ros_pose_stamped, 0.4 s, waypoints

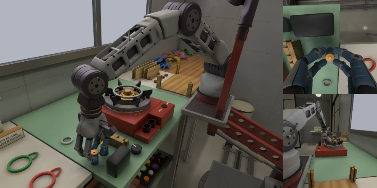R 529 675 45, 0 0 -100, 1 100 0, 17, tips 19 -16 147, 18 16 146, -18 16 146, -18 -16 146. Base. Camera 184 1005 486, 44 -79 -43, -86 -51 6
pose: {position: {x: 0.5292, y: 0.6753, z: 0.0452}, orientation: {x: 0.003, y: 1.000, z: -0.001, w: 0.000}}
gripper: {position: 0.0168}
thumb: {thumb_x: 0.0186, thumb_y: -0.0165, thumb_z: 0.1470}
index: {index_x: 0.0184, index_y: 0.0163, index_z: 0.1464}
middle: {middle_x: -0.0184, middle_y: 0.0160, middle_z: 0.1464}
ring: {ring_x: -0.0184, ring_y: -0.0163, ring_z: 0.1465}
base: {forward: 0.0000, left: 0.0000, turn_left: 0.000}

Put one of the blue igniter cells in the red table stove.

pose: {position: {x: 0.5293, y: 0.6753, z: 0.0454}, orientation: {x: 0.004, y: 1.000, z: -0.001, w: 0.000}}
gripper: {position: 0.0053}
thumb: {thumb_x: 0.0186, thumb_y: -0.0101, thumb_z: 0.1464}
index: {index_x: 0.0184, index_y: 0.0107, index_z: 0.1464}
middle: {middle_x: -0.0184, middle_y: 0.0101, middle_z: 0.1464}
ring: {ring_x: -0.0184, ring_y: -0.0104, ring_z: 0.1465}
base: {forward: 0.0000, left: -0.0001, turn_left: 0.000}
